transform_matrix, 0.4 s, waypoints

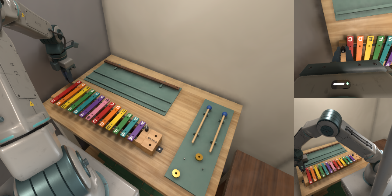R 395 440 899, -1 -1 -100, 0 -100 1, 14. Camera 67 -213 1436, 58 36 -73, 53 -85 1
matrix: 1.000 -0.001 -0.008 0.395 -0.001 -1.000 -0.006 0.440 -0.008 0.006 -1.000 0.899; gripper: 0.014

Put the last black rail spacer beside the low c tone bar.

matrix: 1.000 -0.001 -0.008 0.395 -0.001 -1.000 -0.005 0.440 -0.008 0.005 -1.000 0.889; gripper: 0.009
